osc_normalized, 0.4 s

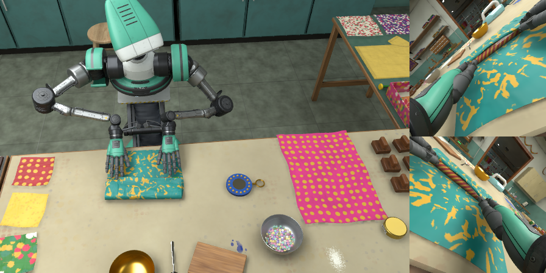R 509 -102 840, 32 -1 -95, 95 0 32, 30, tips 55 104 74, 27 144 97, 4 153 102, -18 145 98, -40 122 85. L 510 113 844, 30 0 -95, -95 0 -30, 30, tips 55 -104 74, 27 -144 97, 4 -153 102, -18 -145 98, -40 -123 85. Base. Camera 1607 158 2270, -66 8 -75, 10 99 1

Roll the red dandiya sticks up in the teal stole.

[-0.006, -0.002, -0.002, 0.000, 0.000, 0.000, 0.42, 0.000, 0.000, 0.000, 0.000, 0.000, 0.000, 0.000, 0.000, 0.000, 0.000, 0.000, 0.000, 0.000, 0.000, 0.000, -0.007, 0.006, 0.008, 0.000, 0.000, 0.000, 0.38, 0.000, 0.000, 0.000, 0.000, 0.000, 0.000, 0.000, 0.000, 0.000, 0.000, 0.000, 0.000, 0.000, 0.000, 0.000, 0.000, 0.000, 0.000]
